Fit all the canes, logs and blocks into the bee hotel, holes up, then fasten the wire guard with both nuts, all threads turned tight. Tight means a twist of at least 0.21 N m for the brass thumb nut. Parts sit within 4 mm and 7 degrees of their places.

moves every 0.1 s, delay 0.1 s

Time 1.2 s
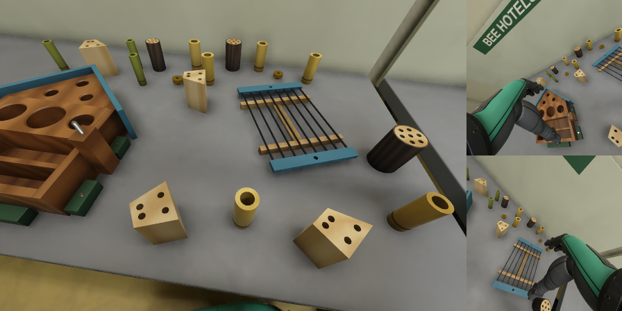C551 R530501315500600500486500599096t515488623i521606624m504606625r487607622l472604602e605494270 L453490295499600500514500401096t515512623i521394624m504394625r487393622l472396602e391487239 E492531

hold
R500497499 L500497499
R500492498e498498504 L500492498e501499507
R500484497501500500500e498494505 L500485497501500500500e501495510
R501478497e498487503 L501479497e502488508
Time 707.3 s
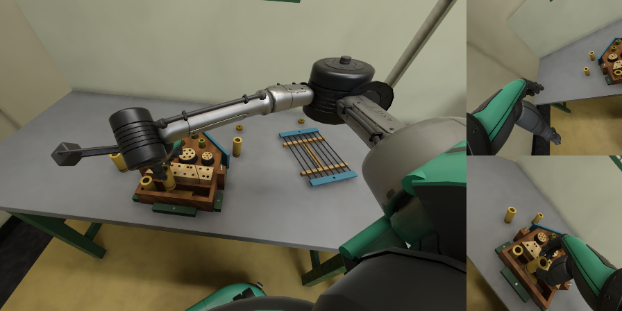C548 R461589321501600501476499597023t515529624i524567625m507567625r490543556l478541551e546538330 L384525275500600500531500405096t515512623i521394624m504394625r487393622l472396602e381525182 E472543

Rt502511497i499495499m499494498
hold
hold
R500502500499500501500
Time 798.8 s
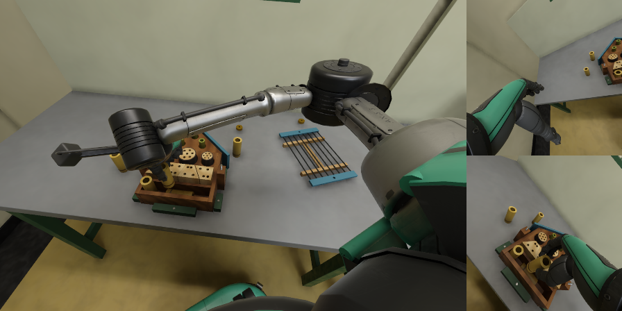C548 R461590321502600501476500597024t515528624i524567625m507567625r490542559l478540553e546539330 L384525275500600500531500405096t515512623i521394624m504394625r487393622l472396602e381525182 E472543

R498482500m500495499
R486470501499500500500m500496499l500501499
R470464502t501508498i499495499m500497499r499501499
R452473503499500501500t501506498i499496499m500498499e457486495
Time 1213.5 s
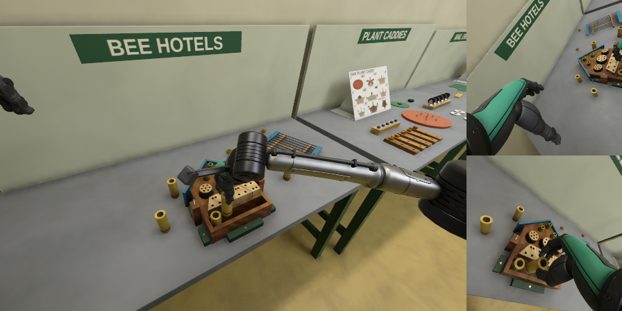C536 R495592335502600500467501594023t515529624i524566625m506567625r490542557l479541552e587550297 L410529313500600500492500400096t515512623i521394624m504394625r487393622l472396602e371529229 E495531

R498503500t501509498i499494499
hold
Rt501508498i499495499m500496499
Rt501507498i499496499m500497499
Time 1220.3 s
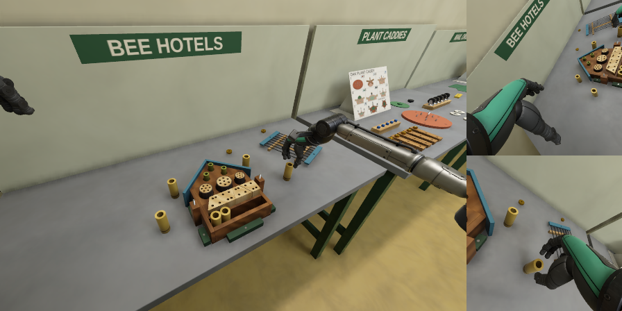C536 R554605390500600500468500595038t515521624i524574625m506574625r490540566l479539559e597551291 L410529313500600500492500400096t515512623i521394624m504394625r487393622l472396602e371529229 E495531

R500509500t500503500i500498500m500498500r499500500
Rt499498500r500500501l500500501
Rt500503500i500498500
R500500500t500508498i500496499m500497499r500501498l500500498
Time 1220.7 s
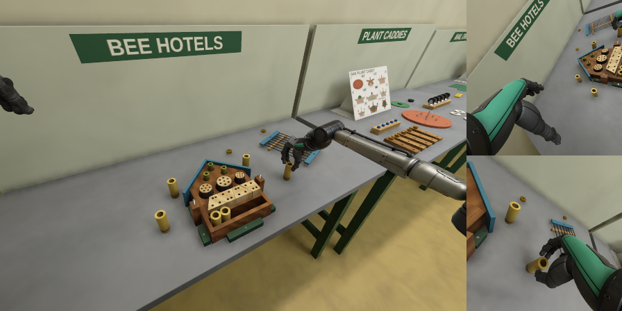C536 R554609390500600500468500595032t515525624i524571625m506571625r490540566l479539559e597552291 L410528313500600500492500400096t515512623i521394624m504394625r487393622l472396602e371529229 E495531

Rt500503500i500496500m500496500r500500501l501500500
Rt500501501r500500501l500500501
Rt500499501i500501501m500501501l500500501
Rt501506499i499500500m500500499r500500499l500500499
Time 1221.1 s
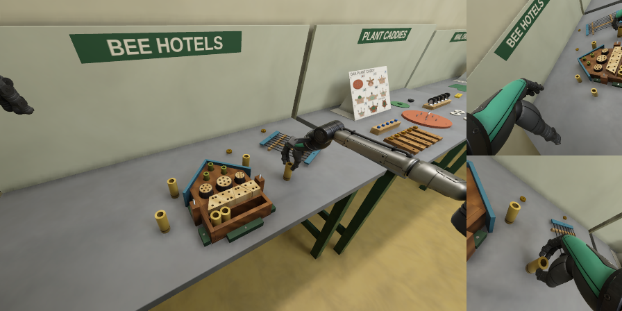C536 R554609390500600500468500595026t515527624i524568625m506569625r490540566l479539559e597552291 L410528313500600500492500400096t515512623i521394624m504394625r487393622l472396602e371529229 E495531

Rt501512497i499497499m500497499r500500497l501500497
Rt501514496i499492498m500492498
Rr500500497l501501497
Rr500500497
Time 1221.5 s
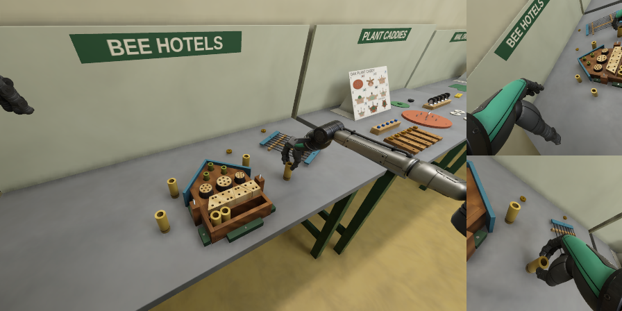C536 R554610390500600500468500595023t516530624i523568625m507569625r490540564l479539557e597552291 L410528313500600500492500400096t515512623i521394624m504394625r487393622l472396602e371529229 E495531

Rr500500497l500500498
Rr500500497l500500498
Rr500500497l500500498
hold
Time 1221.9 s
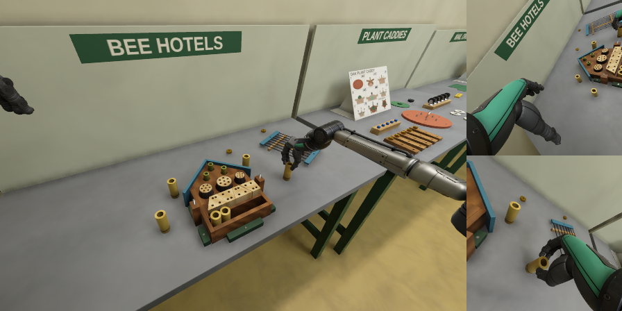C536 R554610390500600500468500595023t515530624i523567625m507568625r490540560l479540554e597552291 L410528313500600500492500400096t515512623i521394624m504394625r487393622l472396602e371529229 E495531

Rr500501498l500501498
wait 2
R500494500m499493498r499501499l500501499
R500485500
R500470500
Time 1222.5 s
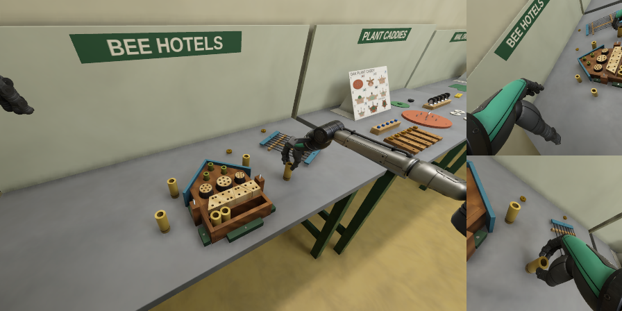C536 R554609390500600500468500595023t515530624i523567625m506568625r490541557l478541552e597552291 L410528313500600500492500400096t515512623i521394624m504394625r487393622l472396602e371529229 E495531

R500457499t500512497r500501499
R498445497
R493442493
R480453480e507481498
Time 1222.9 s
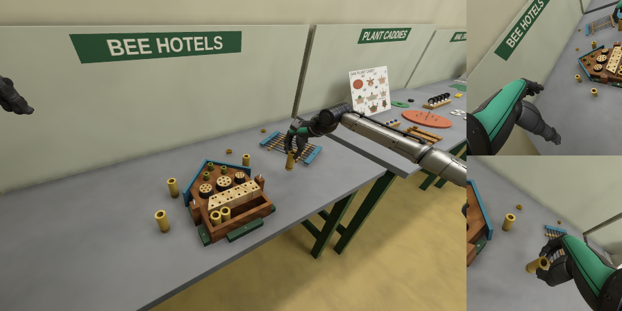C536 R553593390500600500468500595023t515530624i523567625m506568625r490542556l478542551e598547291 L410528313500600500492500400096t515512623i521394624m504394625r487393622l472396602e371529229 E495531

R466470467
R457486457t501511497i500495499m500495498r500501499
R454495454
R453500454t501510497
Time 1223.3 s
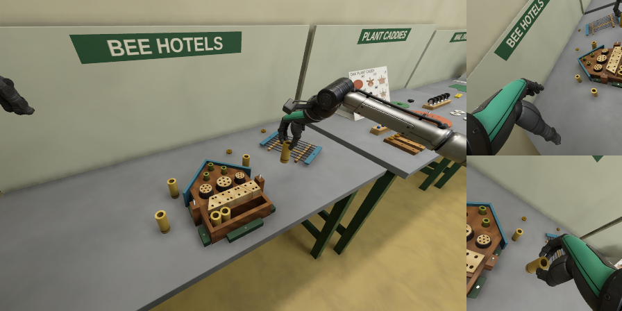C536 R542579378500600501468500595023t515530624i524567625m506568625r490543556l478542551e602542289 L410529313500600500492500400096t515512623i521394624m504394625r487393622l472396602e371529229 E495531

R453501454
R452501454i499496499e493500506
R453500454e490498509
R455501456t501511497i499495499m500494498
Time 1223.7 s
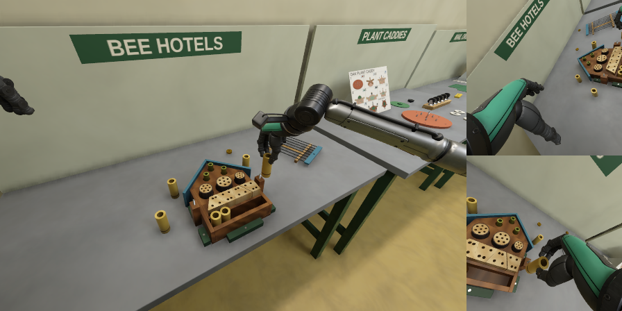C536 R523579359500600501468499595023t515530624i524567625m506568625r490543556l478542551e602542289 L410529313500600500492500400096t515512623i521394624m504394625r487393622l472396602e371529229 E495531

R457504459t501512497i499494499m500493498
R465511466
R474515475
R486514486
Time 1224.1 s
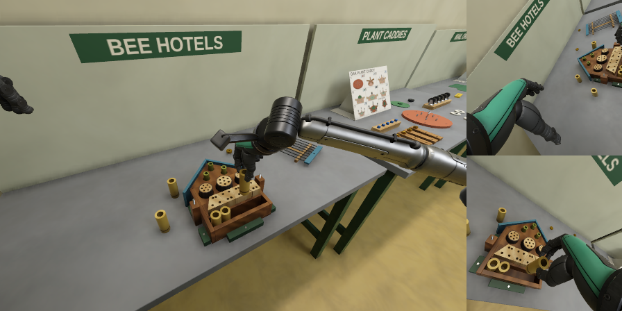C536 R506581343500600500468500595023t515530624i524567625m506568625r490543556l478542551e596543293 L410528313500600500492500400096t515512623i521394624m504394625r487393622l472396602e372529229 E495531

R494511494t501511497i499495499m500494498
R499507498t501510497m500495498
R500503499t501510498i499496499
R500501500t501509498
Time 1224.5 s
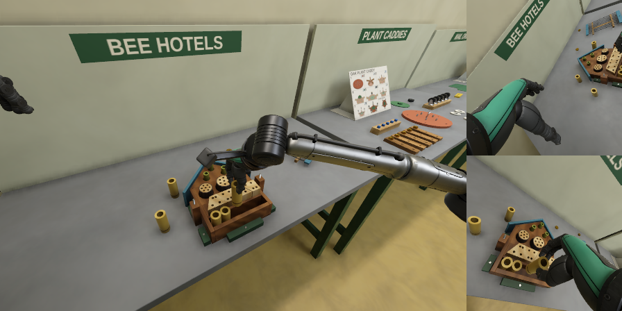C536 R502586339500600500468500595023t515529624i524567625m506568625r490543556l478542551e593546295 L410528313500600500492500400096t515512623i521394624m504394625r487393622l472396602e371529229 E495531

hold
hold
Rm500496499
Rt500509498
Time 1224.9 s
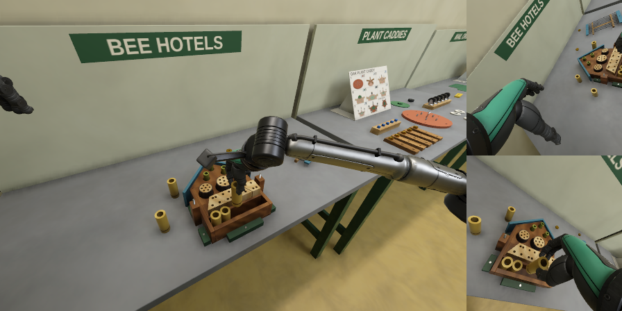C536 R502586339500600500468500595023t515529624i523567625m506568625r490543556l478542551e593546294 L410528313500600500492500400096t515512623i521394624m504394625r487393622l472396602e371529229 E495531

hold
Rt500508498
R501502499500500502500
R502504499500500503500i500497499
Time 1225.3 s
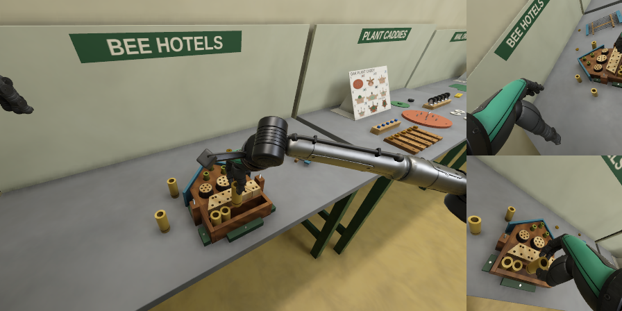C536 R502586339500600500468500595023t515529624i523567625m506568625r490543556l478542551e593546294 L410528313500600500492500400096t515512623i521394624m504394625r487393622l472396602e371529229 E495531

R502508499
R501511499
R499513499t501508498i499496499
R497511498
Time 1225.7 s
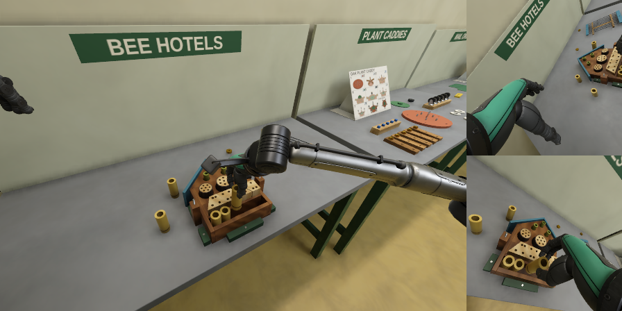C536 R502590338497600500468499595023t515529624i524567625m506568625r490543556l478542551e595548293 L410528313500600500492500400096t515512623i521394624m504394625r487393622l472396602e371529229 E495531

R497508498t501509498
R498504499
R499502500
hold
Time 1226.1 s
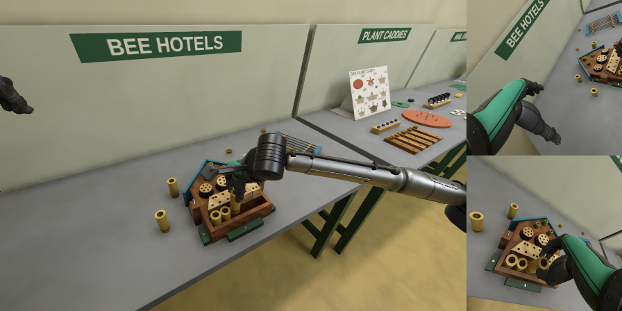C536 R501593338497600500468499595023t515529624i523567625m506568625r490543556l478542551e594549293 L410528313500600500492500400096t515512623i521394624m504394625r487393622l472396602e371529229 E495531

hold
hold
R499501499501500499500
R499503499
R499506500501500499500e498498501
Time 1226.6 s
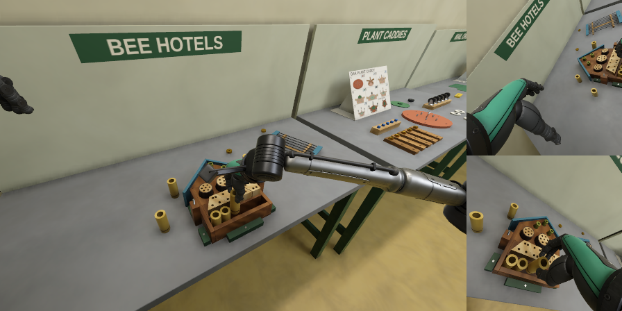C536 R501593338498600501468499595023t515529624i523567625m506568625r490543556l478542551e594549293 L410528313500600500492500400096t515512623i521394624m504394625r487393622l472396602e371529229 E495531

R500508500
R500512500
R500517500
R500519500
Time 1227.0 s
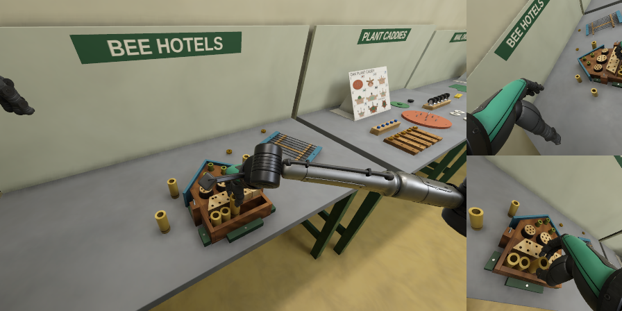C536 R501598338499600501468498595023t515529624i523567625m506568625r490543556l478542551e593550294 L410529313500600500492500400096t515512623i521394624m504394625r487393622l472396602e371529229 E495531

R500517500
R501510500
R500504500
hold
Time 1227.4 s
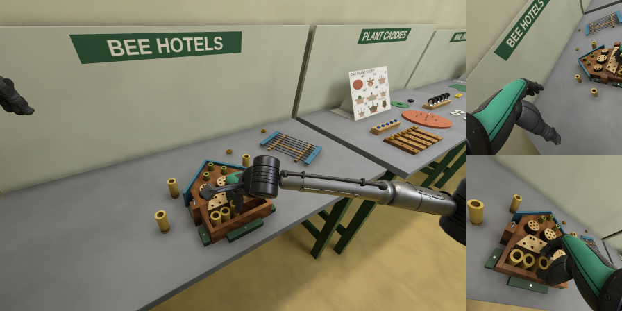C536 R501604338498600501468498595023t515529624i523567625m506568625r490543556l478542551e593553293 L410529313500600500492500400096t515512623i521394624m504394625r487393622l472396602e371529229 E495531

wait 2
Rt501504499i500498499m500498499
Rt501500500i500499500m500499500
Rt500499500i500501500m500501500
Rt500499500i500502500m500502500
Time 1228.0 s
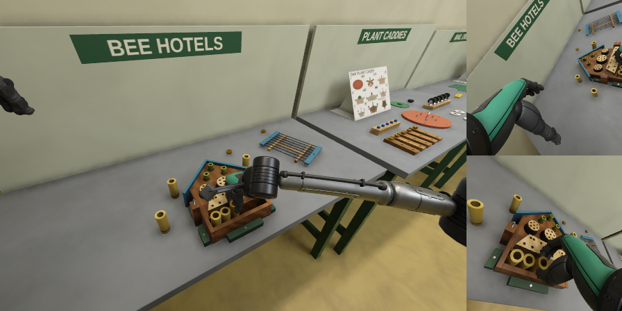C536 R501604338498600501468498595024t515528624i524567625m506568625r490543556l478542551e593553293 L410529313500600500492500400096t515512623i521394624m504394625r487393622l472396602e371529229 E495531

Rt499498500i500503500m500503500
hold
Rt500496500r500499502l500499501
Rm500499500r500498504l500499504
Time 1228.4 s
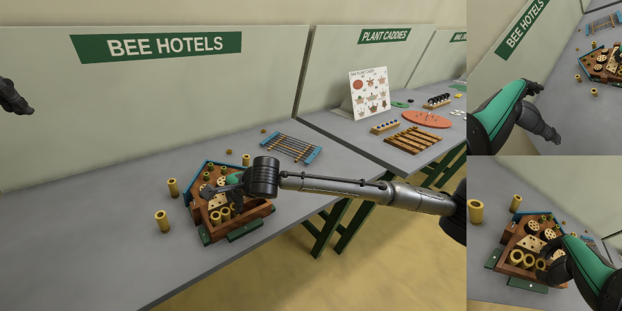C536 R501604338498600501468498595029t515526624i524570625m506571625r490543556l478542551e593553293 L410529313500600500492500400096t515512623i521394624m504394625r487393622l472396602e371529229 E495531

Rm500499500r500497505l500499503
Rr500499506l501499505
Rl500500503
Rr500500504l500500503
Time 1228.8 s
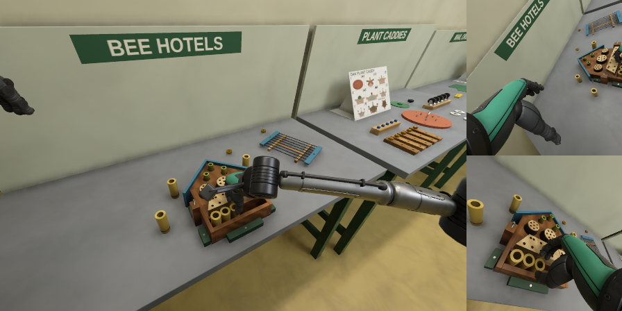C536 R501604338498600501468498595032t515523624i524570625m506570625r490540561l478540555e593553293 L410529313500600500492500400096t515512623i521394624m504394625r487393622l472396602e371529229 E495531

hold
Rr500500502l500500501
Rl501500501
R500496500r500500501
R500491500
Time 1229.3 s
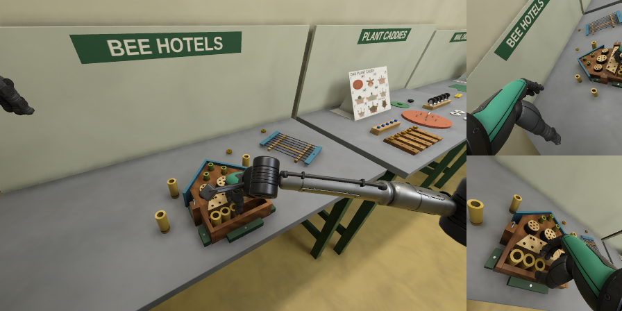C536 R501604338498600501468498595032t515523624i524570625m506570625r490541566l478540558e593553293 L410529313500600500492500400096t515512623i521394624m504394625r487393622l472396602e371529229 E495531

R500490500l500499501
hold
R500491499
R500478499
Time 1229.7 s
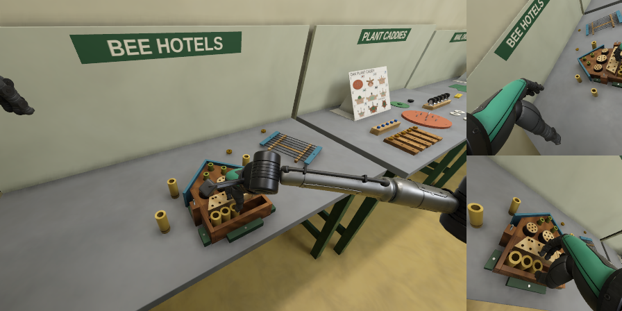C536 R501601338498600501468498595032t515523624i524570625m506570625r490540566l479539559e593552293 L410529313500600500492500400096t515512623i521394624m504394625r487393622l472396602e371529229 E495531

R500469499
R500468499e501485503
R500475499
R500483500
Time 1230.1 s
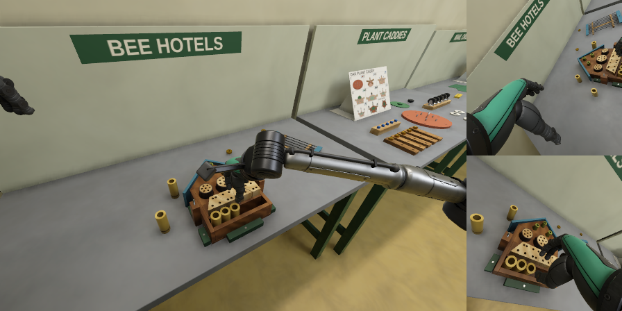C536 R501589338498600501468498595032t515523624i524570625m506570625r490540566l478539559e593548294 L410529313500600500492500400096t515512623i521394624m504394625r487393622l472396602e371529229 E495531

R500491500
hold
hold
hold
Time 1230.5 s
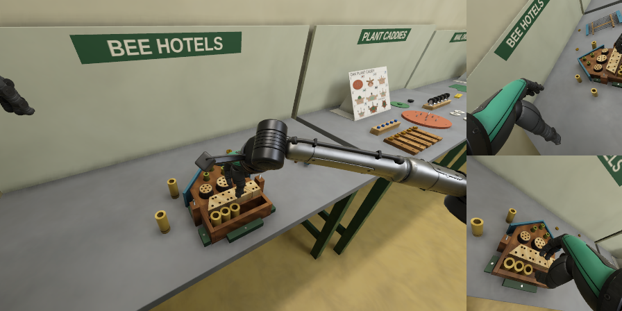C536 R501586338498600501468498595032t515523624i524570625m506570625r490540566l478539559e593546294 L410529313500600500492500400096t515512623i521394624m504394625r487393622l472396602e371529229 E495531

B500498502
B500493508
B500486518
B500478528
B501470537
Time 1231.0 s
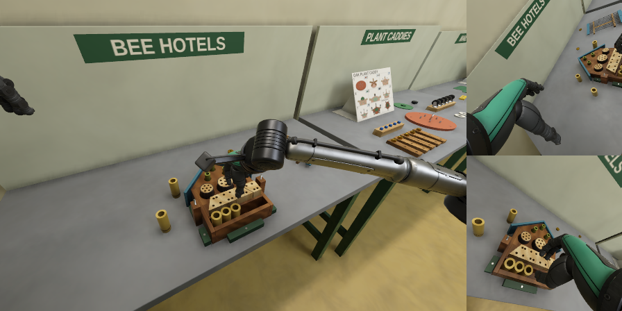C536 R501586338499600501468498595032t515523624i524570625m506570625r490540566l478539559e594546294 L410529313501600500492500400096t515512623i521394624m504394625r487393622l472396602e372529229 E495531

B501463545
B502457554
B502451561
B503446568
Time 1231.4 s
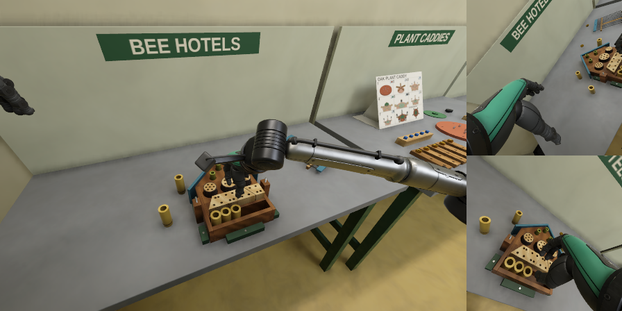C536 R501586338499600501468498595032t515523624i524570625m506570625r490540566l478539559e594546295 L410529313500600500492500400096t515512623i521394624m504394625r487393622l472396602e372529229 E495531

B504441573
B504438577
B504435580
B505434583
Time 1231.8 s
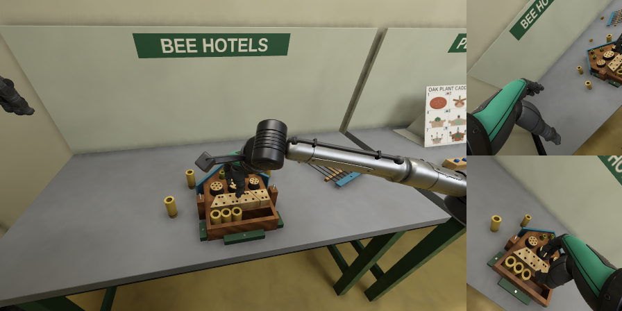C536 R501586338499600501468498595032t515523624i524570625m506570625r490540566l478539559e594546295 L410529313500600500492500400096t515512623i521394624m504394625r487393622l472396602e372529229 E495531

B505432585
B505433584
B504434582
B504436580
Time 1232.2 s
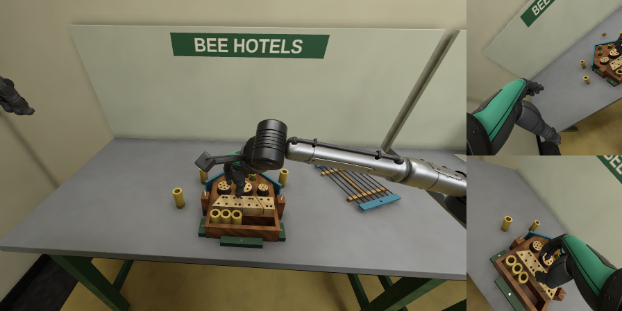C536 R501586338499600501468498595032t515523624i524570625m506570625r490540566l478539559e593546295 L410529313500600500492500400096t515512623i521394624m504394625r487393622l472396602e371529229 E495531

B504438577
B504442572
B503447566
B502453559
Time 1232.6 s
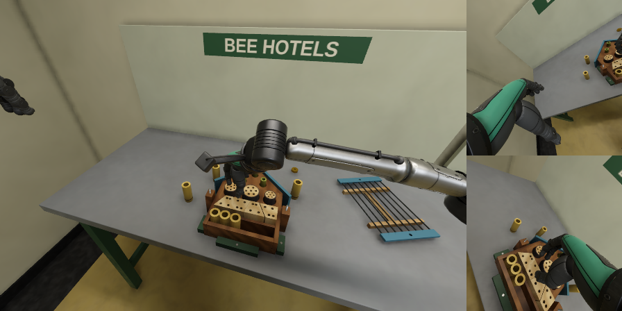C536 R501586338498600501468498595032t515523624i524570625m506570625r490540566l478539559e593546295 L410529313500600500492500400096t515512623i521394624m504394625r487393622l472396602e371529229 E495531

B502459552
B501465544
B501472535
B500479525
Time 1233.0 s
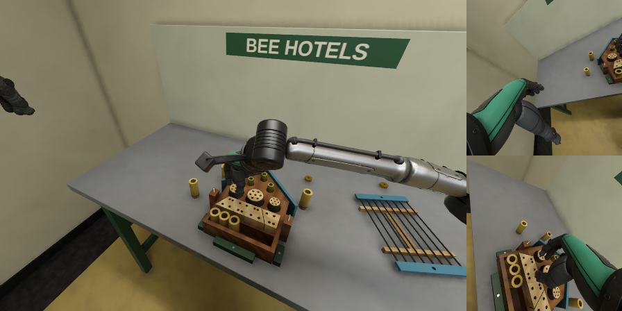C536 R501586338498600501468498595032t515523624i524570625m506570625r490540566l478539559e593546295 L410529313500600500492500400096t515512623i521394624m504394625r487393622l472396602e371529229 E495531

B500487516
hold
hold
hold
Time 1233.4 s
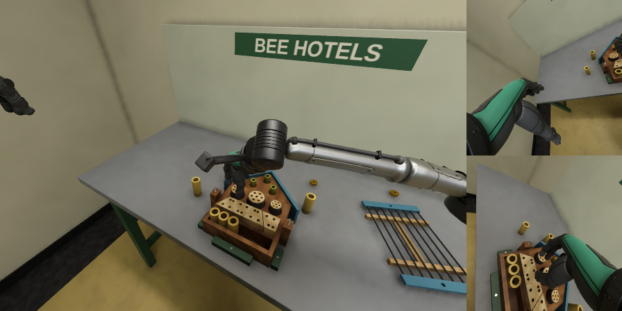C536 R501586338498600501468498595032t515523624i524570625m506570625r490540566l478539559e593546294 L410529313500600500492500400096t515512623i521394624m504394625r487393622l472396602e371529229 E495531

hold
hold
hold
E490503
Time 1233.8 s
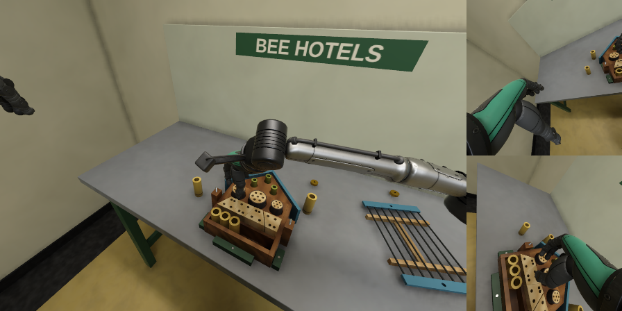C536 R501586338499600501468498595032t515523624i524570625m506570625r490540566l478539559e593546294 L410529313500600500492500400096t515512623i521394624m504394625r487393622l472396602e372529229 E495531

E466512
E436524
E415531
E416531
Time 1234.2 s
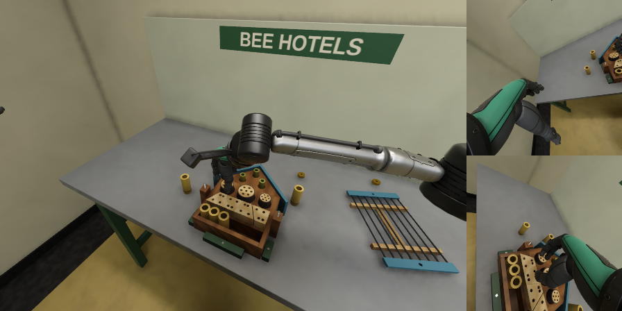C538 R490585338498600501458498591032t515523624i524570625m506570625r490540566l478539559e586545304 L402528304500600500502500400096t515512623i521394624m504394625r487393622l472396602e372528216 E489533

E440522
hold
hold
hold
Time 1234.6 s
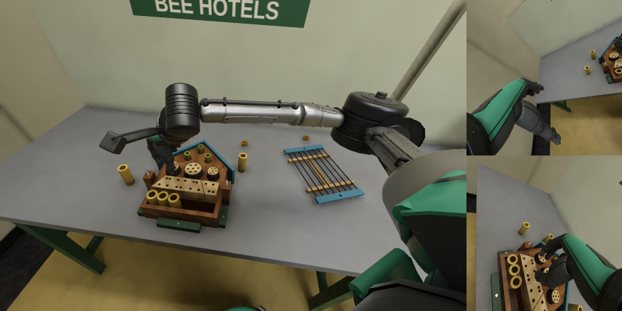C543 R459584332498600501434498575032t515523624i524570625m506570625r490540566l478539559e561544327 L384526275500600500530500405096t515512623i521394624m504394625r487393622l472396602e381526182 E473539

hold
hold
hold
R493501502500502500500t500498500i500502500m500502500
R484502505500504500500t500494500i500506500m500506500
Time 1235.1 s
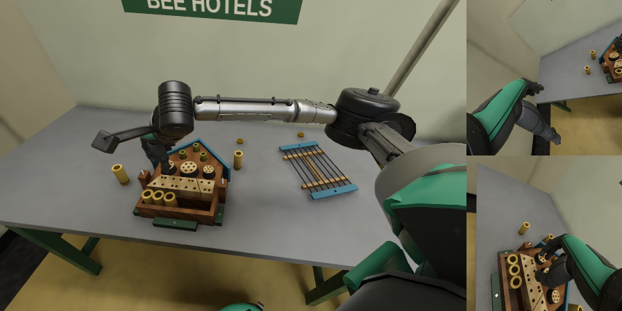C544 R458584331498600501433498574032t515523624i524570625m506570625r490540566l478539559e560543328 L384526273500600500532500405096t515512623i521394624m504394625r487393622l472396602e382526180 E472539

R469505511500508500500i500505500
R456507516499513499500
R445508519499518499500
R440509521500521499500
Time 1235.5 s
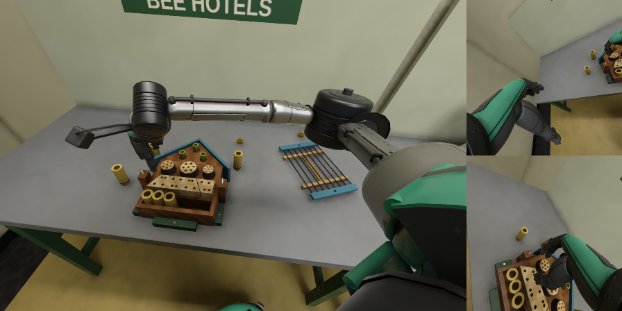C544 R447585336499600500442499581043t515518624i524576625m506576625r490540566l478539559e546545329 L384526273500600500532500405096t515512623i521394624m504394625r487393622l472396602e381526180 E472539

R440511521500521500500e427498482
R445514519500520500500e432497476
R457518515501515500500e446500475
R470523510501510500500e461505477
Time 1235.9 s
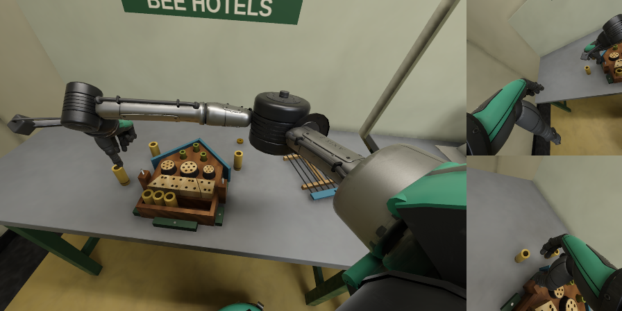C544 R423590344500600499467501594043t515518624i524576625m506576625r490540566l478539559e518545322 L384526273500600500532500405096t515512623i521394624m504394625r487393622l472396602e382526180 E472539

R485519506501505501500
R495513503
R500507501
R500503500
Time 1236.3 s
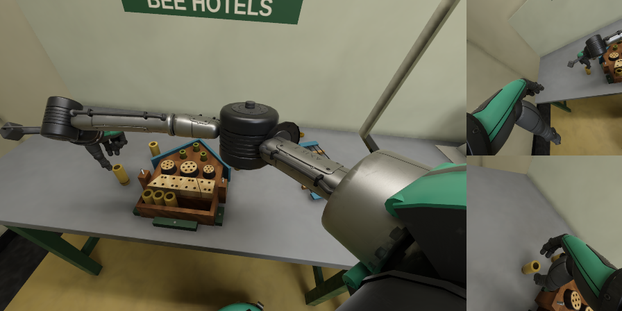C544 R415598347500600499476501597043t515518624i524576625m506576625r490540566l478539559e507546316 L384526273500600500532500405096t515512623i521394624m504394625r487393622l472396602e382526181 E472539

hold
R499501500
hold
hold
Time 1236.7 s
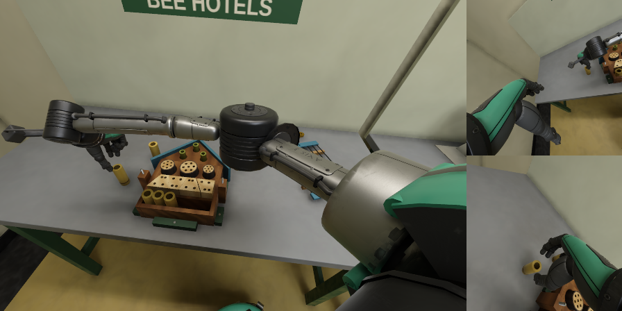C544 R415598347500600500476500597043t515518624i524576625m506576625r490540566l478539559e507547315 L384526273500600500532500405096t515512623i521394624m504394625r487393622l472396602e382526181 E472539

R501499500
hold
R501500500t500502500
R501505501t500501500i500499500m500498500
